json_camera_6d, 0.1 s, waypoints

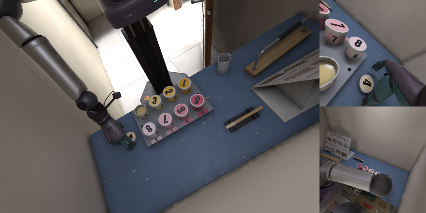R -148 134 717, 25 40 88, 52 71 -47, 88, tips 14 -5 124, 24 98 126, 6 98 125, -10 40 66, -21 39 59. Base. Camera 697, -25 -40 -88
{"arm": {"position": [-0.148, 0.134, 0.717], "rotation": [0.814, -0.580, 0.033, 0.524, 0.709, -0.471], "gripper": 0.088, "thumb": [0.014, -0.005, 0.124], "index": [0.024, 0.098, 0.126], "middle": [0.006, 0.098, 0.125], "ring": [-0.010, 0.040, 0.066], "little": [-0.021, 0.039, 0.059]}, "base": [0.000, 0.000, 0.000]}

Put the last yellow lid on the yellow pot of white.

{"arm": {"position": [-0.146, 0.138, 0.725], "rotation": [0.806, -0.591, 0.037, 0.536, 0.701, -0.470], "gripper": 0.073, "thumb": [0.015, 0.003, 0.124], "index": [0.024, 0.088, 0.126], "middle": [0.006, 0.093, 0.125], "ring": [-0.010, 0.040, 0.065], "little": [-0.021, 0.039, 0.059]}, "base": [0.000, 0.000, 0.000]}
